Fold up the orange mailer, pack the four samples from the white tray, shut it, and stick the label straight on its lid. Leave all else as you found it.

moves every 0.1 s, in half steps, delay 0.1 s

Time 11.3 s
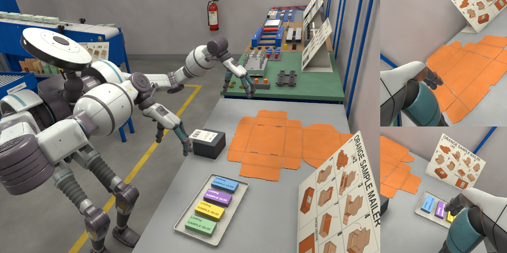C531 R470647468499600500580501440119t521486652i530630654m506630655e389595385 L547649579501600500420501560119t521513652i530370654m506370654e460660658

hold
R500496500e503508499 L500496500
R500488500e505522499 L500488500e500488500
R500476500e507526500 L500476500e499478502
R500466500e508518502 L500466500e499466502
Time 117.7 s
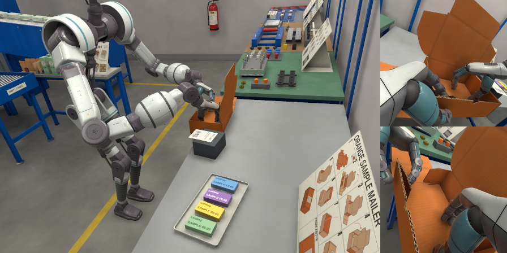C531 R509686566499600500590500543055t521520654i530596655m506596654e385651507 L502678605471551419406501534019t522460653i530418655m506424655e421662747

Lt500496500
L501504498t500496500
Rt502501500 Lt500496500
L501502498t500496500
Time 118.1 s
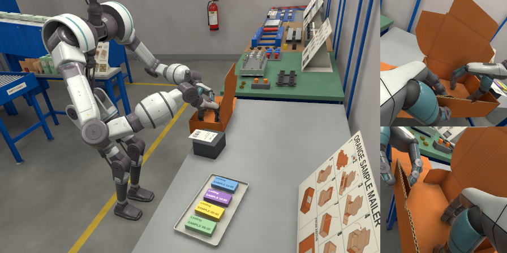C531 R509686566500600501590500543055t521520653i530595655m506596654e385651507 L502678604471550418406502534015t521456653i530418655m506422654e421662747

Ri500501499 L501502498t500496500
Lt500496500
L502502497t500501500
Lt501493497i500505499m500503499
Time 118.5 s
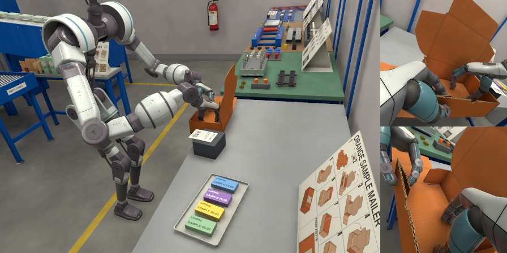C531 R509686566500600500590500543055t521520653i530596654m506596654e385651507 L502678604471550418406502534012t521453654i530418655m506422655e421662747

Rt502500500 Lt502485494i500511497m500506498
Lt502478492i500514496m501508497
Rt502500501
Rt502500501i500500501
Lt502486495i500507498m500505498
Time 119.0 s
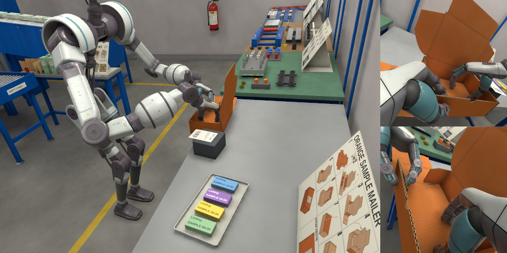C531 R509686566500600500590500543055t521520653i530596655m506596654e385651507 L501678604471550418406501534004t522449652i530424653m506425654e420662747

L505502503t500495498i500503499m500502499
L507502509t500501500i500499500m500499500
L511500513503500499500
L514500520504500500500t500501500i500499500m500499500
Rt502499500 L514500520504500500500i500499500m500499500
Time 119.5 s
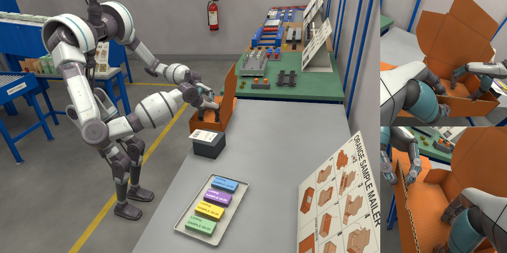C531 R509686566500600501590500543055t521520653i530596655m506596654e385651507 L502678606472551419406501534008t522452653i530422653m506424654e421661749

L515502523508500498500t500502499i500497500m500497500
L522498550521500492500t499509499i500492500m500493500
L529494577531504486500t499518499i500486500m500490500
Rt502499501 L522494585525518478500t500519501i500485501m500488501
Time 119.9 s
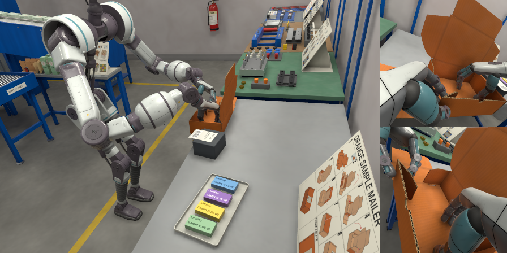C531 R509686566500600501590500543055t521520653i530596655m506596654e385652507 L506678615474561425406502534020t521458652i530416654m506419654e424654756

Ri500501500 L511496576514532473500t500516501i500488501m500488501
L503496565505540473500t500510501i500493500e531418562
L499494553498542476500i500498500e517446538
Ri501502500 L496496546495544476500m500499500
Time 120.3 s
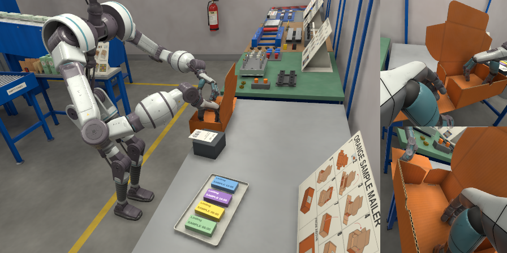C531 R509686566500600500590500543055t521520653i530595655m506596654e385651507 L507677632472573438418516556053t521477653i530401654m506405655e430637769

L496494546494546475500i500502500
L494498545491544472500i500503500m500501500
L493504543488542470500
L492518537482538468500i500503500
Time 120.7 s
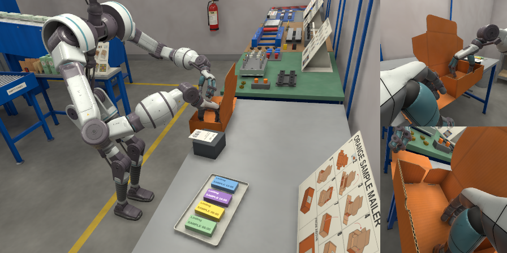C531 R509686566499600500590500543055t522520653i530596654m506596654e385651507 L506676642469577444445534576054t521479653i530403654m506405655e427639769

L492530530476532465500
Ri500501500 L488544523472524465500
Rt501498500 L488552516468518464500
L489562510463514464500
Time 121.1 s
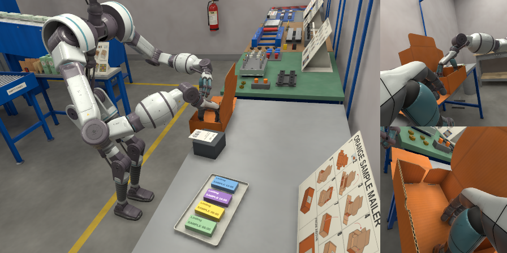C531 R509686566499600500590500543055t522520653i530596654m506596654e385651507 L504682649478574436474559577053t521479653i530405654m506406655e417653760

L491570507462510466500
L495586501462502470500
L499602497463496476500e472568407
L512608488466492482500e496556405
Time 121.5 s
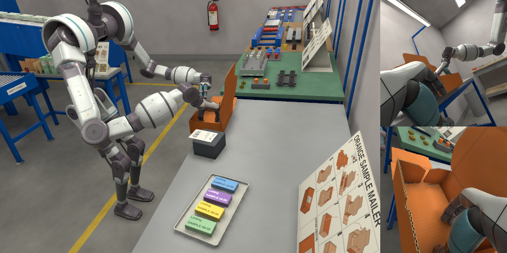C531 R509686566500600500590500543055t521520653i530596654m506596654e385651507 L502697650491556418495582557053t521479653i530405654m506406655e407669742

L528600480470490487500
L555566470483494493500
Rt501498501 L580530464495498497500
L565506473
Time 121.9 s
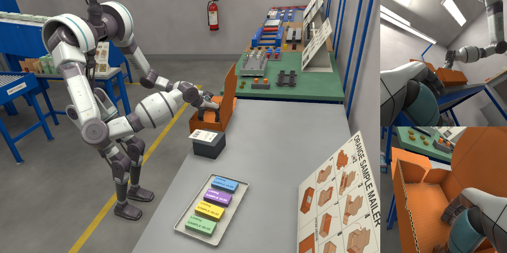C531 R509686566500600500590500543055t521520653i530596654m506596654e385651507 L511713646500540409500591540052t521479653i530405654m506406655e418675724

L526506488
Rt501498501
Ri499502501 L501500498502498501500
hold
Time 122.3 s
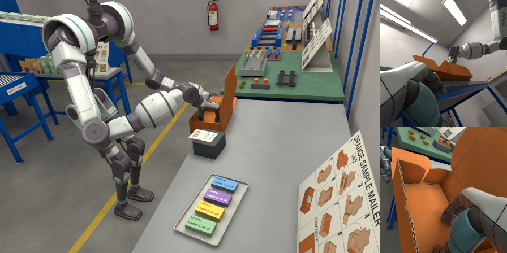C531 R509686566499600500590500543055t521520653i530596654m506596654e386651507 L517713643500541409500591541052t521479653i530405654m506406655e421675722

L501500498
L502474501
Ri500502500 L502440501e483494532
L504420505504500500500e482486550
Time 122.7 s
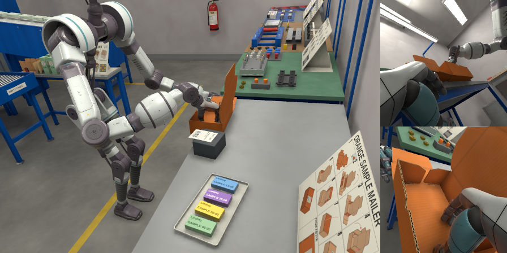C531 R509686566500600501590500543055t521520654i529595655m506596654e385651507 L517709643501541409499591541052t521479653i530405654m506406655e419674725

Rt502497500e489502498 L503416507513500501500e484480558
Ri501502500 L503414502522500499500e494470564
L505412491526502499500e510462566
L504416481528506500500m499499500e527458560
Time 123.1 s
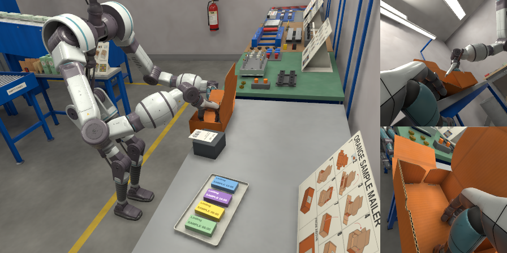C531 R509686566500600500590500543056t521520653i530595654m506596654e385651506 L517691644500553415500585553052t521479653i530405654m506406655e418668739

Ri500503501 L506418474528508500500e543452553
L513424459529510498500e565448539
L517434447530514497500
L520442440530516497500m500499499
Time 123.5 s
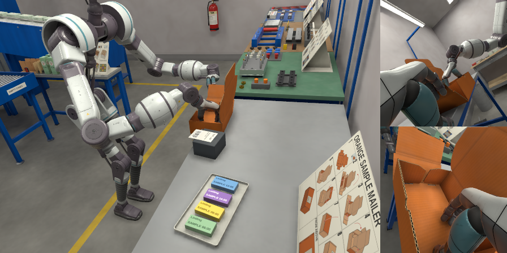C531 R509686566500600501590500543056t521520653i530595655m506596654e385651506 L518674637496570429505571570052t521479653i530405654m505406655e432657747

L518448434532516498500
L514456429530518497500m501498500
Ri500504500 L511462427531518495500
L508474428532518493500
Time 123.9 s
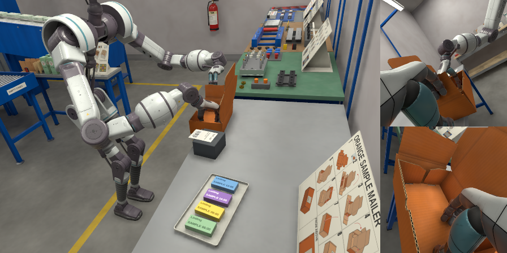C531 R509686566500600501590500543056t521520653i530595655m506596654e385651506 L521664624489585448516553583052t521479653i530405654m506406654e452648741

Rt502498501 L508486432530516492500
Ri501504500 L507502434530514492500
L504514435531512491500
L500516453521508492500
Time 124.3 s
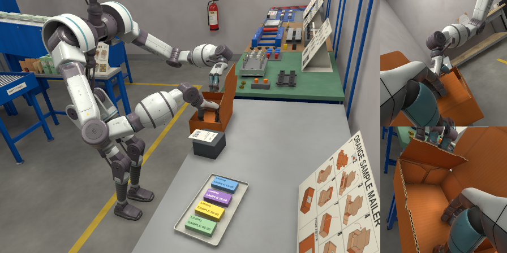C531 R509686566500600500590500543056t521520653i530596655m506596654e386651506 L522662611490595471529531590051t521479653i530409654m506405654e468642728

L501510479i499496501
Li499496501m499500501
L503504499500500500500i500496501
Ri500502500 Lm500501500
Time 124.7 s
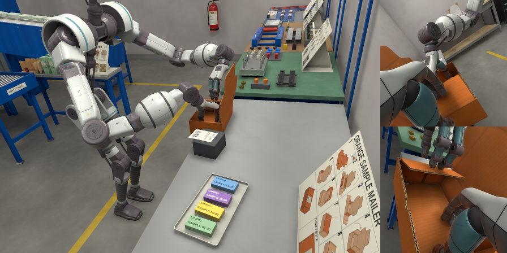C531 R509686566499600500590500543056t521520653i530597654m506596654e386651506 L522663607492597477532524591052t521479653i529407655m506405655e469641725

L500506496t500499500i500499500m500502499
Rt502497500i499502500 L496520486512500495500t500495500i500505500m500505500
L493538473527500490500m500505500e524484475
Ri499501501 L495550474535500488500t500495500i500506500m500505500e530482469
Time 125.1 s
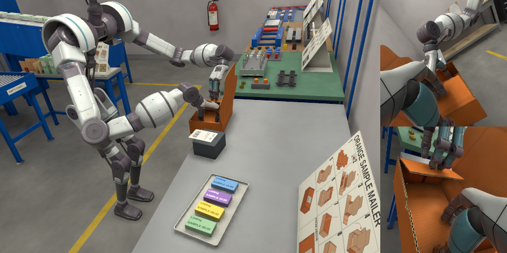C531 R509686566499600500590500543056t521520653i530597654m506596654e386651506 L521666605494598483533518593047t521476653i529408655m506409654e472640723

Rt503497501i500501501 L498556487535500488500t500496500i500506500m500504500e526484471
L504556500535500488500t500496500i500506500m500504501e521488473
L513550510535500488500t500496500i500506500m500499501
L511544509535500488500t500496500i500501500m500498500
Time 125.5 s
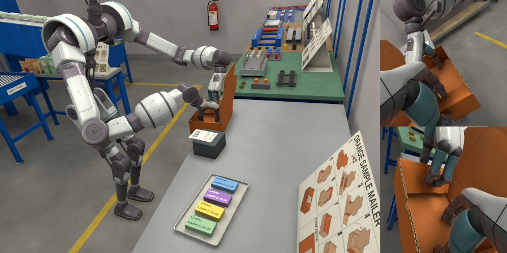C531 R509686566500600501590500543056t521520653i530597655m506596654e385651506 L521677604503600509533491594036t521471653i530416655m506414655e476637716

L506536501532500489500t500496500i500499500
L502524497524500491500t500495500
Ri500501500 L503516502512500495500t500495500
L504512505507500497500t500496500
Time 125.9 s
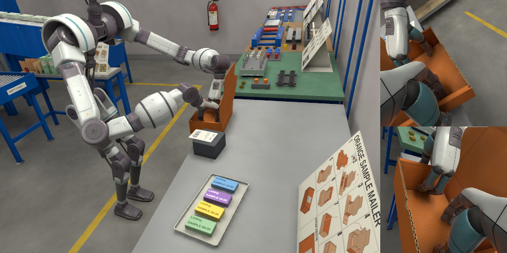C531 R509686566500600501590500543056t521520653i530597655m506596654e386651506 L522682605510596528532470590033t522466653i530414655m506411654e480635711

Ri499500499 L504512505505500499500t500496500
Lt500501500
Rt503496501i499499500 L506512506502500501500t500495499i500506499m500502500
L506512506499500502500
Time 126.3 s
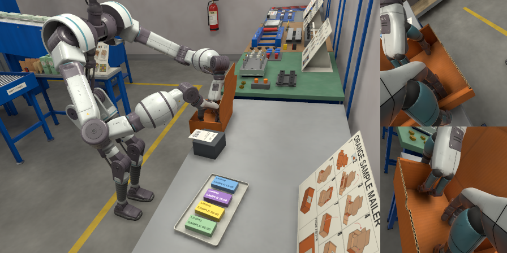C531 R509686566499600500590501543056t521520653i529597654m506596654e386651506 L522682605510595529531469590032t522464654i530413655m506411654e480635710

L505510508497500501500i500505499
Rt503495500i500499500 L507510509
L505510508499500502500
Ri501499500 L506510506499500502500t500497499m500502499
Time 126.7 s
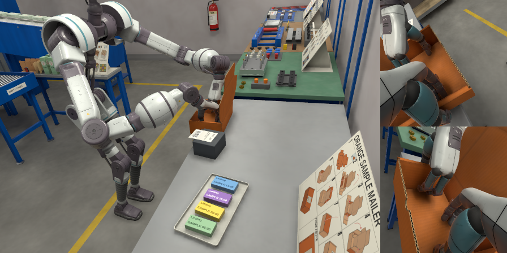C531 R509686566500600500590500543056t521520653i529596654m506596654e386651506 L522682605510596527532471590029t522462653i530414654m506411655e479635712

L506510506497500501500i500505499
L505508508497500501500t500497499
Rt502496501 L505508508497500501500t500496499i500506500
L507508509495500501500i500506499
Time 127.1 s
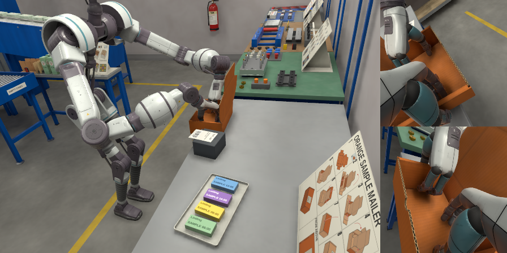C531 R509686566500600501590500543056t522519653i530596654m506596654e386651506 L522683605509597524532474591028t522461653i530414654m506412654e478636713

L507506509491500504500i500507499
L507506509490500506500m500502500
L507506509488500505500
L505506508488500505500
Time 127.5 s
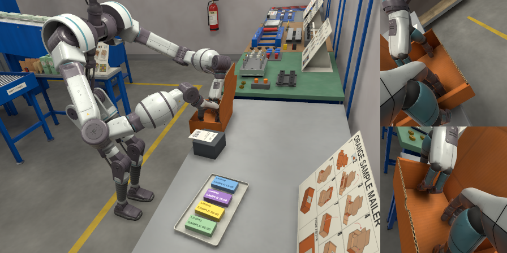C531 R509686566500600500590500543056t522520653i530596654m506596654e386651506 L522683606506598517532482593027t522460652i530413655m506412654e476637716

L505504508488500505500m500503499
Ri500499501 L507504509485500505500
Rt501496501 L507504509485500505500t501497499i500509498
L507502509488500505500t501496499
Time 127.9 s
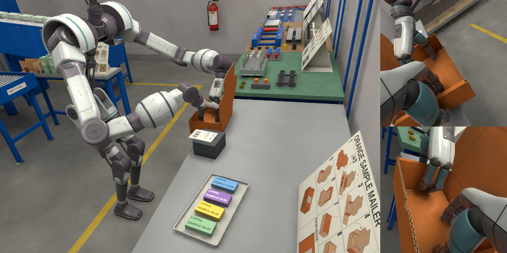C531 R509686566500600501590500543056t522519653i530596655m506596654e386651506 L522683606502600507533492594026t522459652i530413655m506412654e474639719

L505502508488500505500t501496499i500510498m500503499
L505500508485500505500t501496499i500511498m500504499
Rt501497500 L505500508485500505500t501495499
Ri500500499 Lt501494499i499513497m500505499
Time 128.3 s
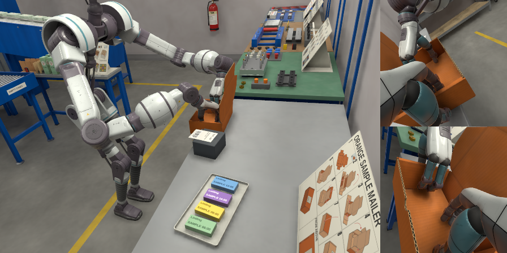C531 R509686566500600501590500543056t522519654i530595655m506596654e385651506 L522683607499600498533502594024t522457652i530414655m506413654e471641721

Lt501494498i499514496
L505500503497500501500t501493498i499515496m501506498
Lt501492498i500515496m501506498
Lt501491497i500515496
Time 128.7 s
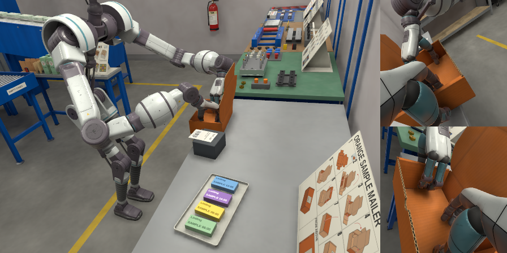C531 R509686566500600500590500543056t522520653i530596654m506596654e386651506 L522683607498600495533505594021t522456651i530415655m506414654e470642722

Lt501491497i500515496m500505498
Lt501490497m500505498
Lt501490497i499515496m500505499
L502498501496500502500t501489497
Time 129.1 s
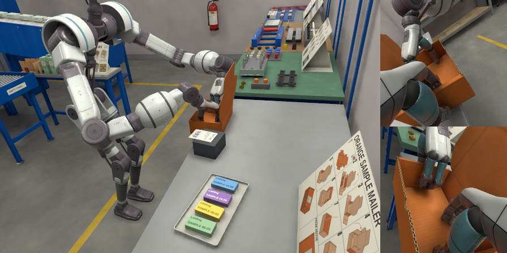C531 R509686566500600500590500543056t522519653i530596654m506596654e386651506 L523683607498600495533505594016t522454651i530418654m506417653e470641722

L503498502492500502500t501488496i499515496m500505499
L503498502489500503500t502486496i500515496
Rt500498501i500499501 L503498502488500505500t502485495i500515495m500504498
Rm500501501 L503498499490500506500t502484495i500515495m500504499
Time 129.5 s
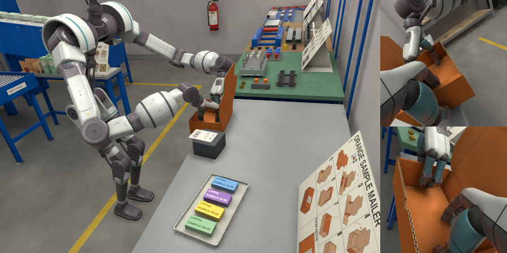C531 R509686566500600500590500543056t522519653i530596654m506596654e386651506 L523683608497599490533511594011t522453651i530422654m506420653e469643723

L503498499491500504500t502483494i500515495m500504499
L501498498492500502500t502483493i500515495m500504499
Ri500501500 Lt502481493m500503499
Rm500500499 Lt502481493i499513496m500503500
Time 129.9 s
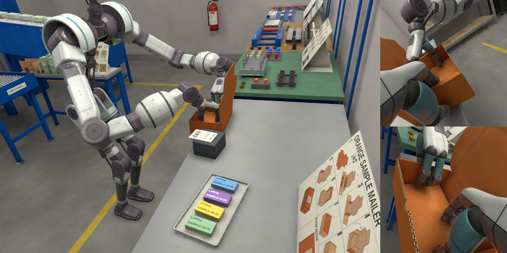C531 R509686566500600501590500543056t521519654i530595655m506596655e385651506 L523683608495599484532517593005t522451651i530427653m506424651e467644724

Rt501499500 Lt502480492i499514495
Ri500501500 Lt502479492m500503499
Rt501499500 L501500494508500498500i500515495m500504499
Ri500501500 L501504491519500495500
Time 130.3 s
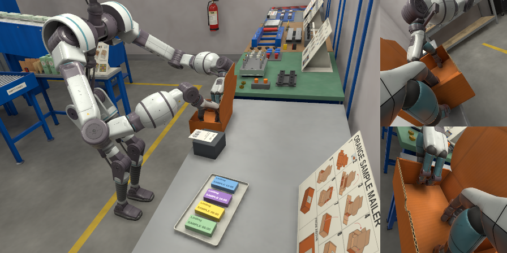C531 R509686566500600500590500543056t521519653i529595655m506596654e385651506 L523683608495599484532516593004t522451651i530427653m506425652e468643724

L501508491526500492500
Rt501499501 L501512491528500489500
Rt501499501i501501500 L501516491529500490500
L502520492528500491500
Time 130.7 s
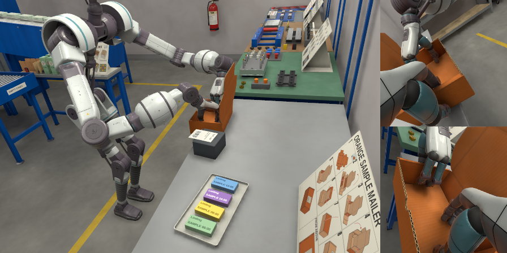C531 R509686566500600500590500543056t521520653i529597655m506596654e385651506 L523683607502600503533497595004t523451651i530427653m506426652e473639720

L501522494526500492500
Rt502498500 L502524497520500493500t502476490m500502499
Ri500499500
Rt502497500 L504524500505500499500
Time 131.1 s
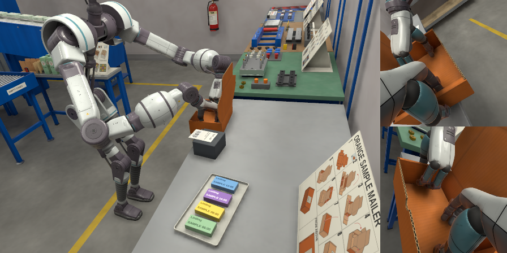C531 R509686566500600500590500543055t521521653i530597655m506596654e386651506 L523683607507598518532481593004t523452652i530428653m506427651e476637716

hold
hold
R506514490i500499500 L504518500e502498501
R514502480t502497501i500498500 L504514500502500501500e502496504
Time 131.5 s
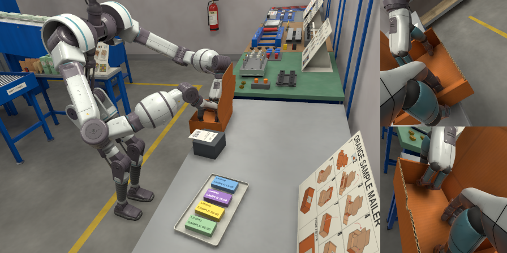C531 R509686566500600500590500543056t521520653i530597655m506596654e386651506 L522683607507598518531480593004t523452652i530428653m506427651e477637716

R521490476 L504510500
R524480475 L508506498500500500500
R539484470t499501500i500501500m500500501 L529506482
R555494463t498502500i500501500 L551508470
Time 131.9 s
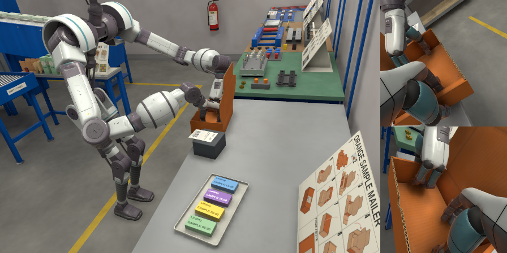C531 R513684561500600500590500543058t523517654i530595655m506596654e389648505 L524683606507598518531481593004t523452652i530428653m506426651e478636714

R563502461 L563508461
R566504460 L567508458
R564504459500502500500 L564508459501502498500
R557502462 L559508463
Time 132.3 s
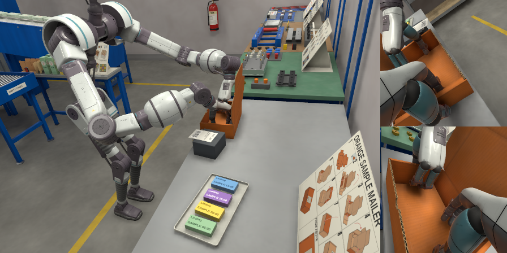C531 R527683553500600501590500543056t521519654i530596654m506596655e399645507 L537683598506598518531481593004t523452652i530428653m506427651e483633700

R537502478 L537508478
Rm499501499
hold
L499508502
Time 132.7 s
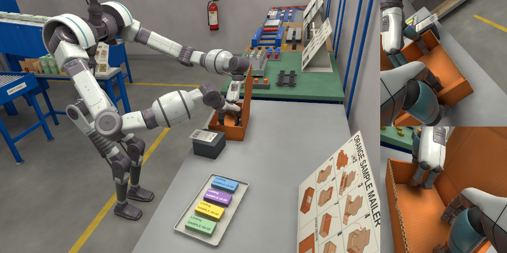C531 R533683549500600501591500542056t521519654i530596654m506596654e402643508 L544683593506598518531481593004t523452652i530428653m506427651e485632695

hold
hold
R498504499
hold
hold
